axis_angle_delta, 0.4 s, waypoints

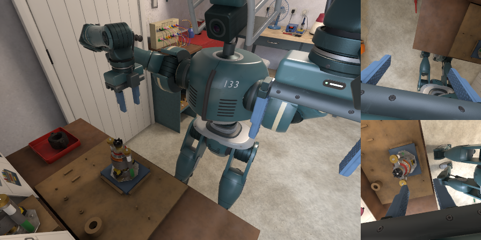R 303 -199 303, 0 0 -100, -100 2 0, 47. L 380 258 448, 0 0 -100, 0 -100 0, 110. Base. Camera 635 229 640, -65 -45 -61, -58 82 1

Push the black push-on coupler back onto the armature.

done
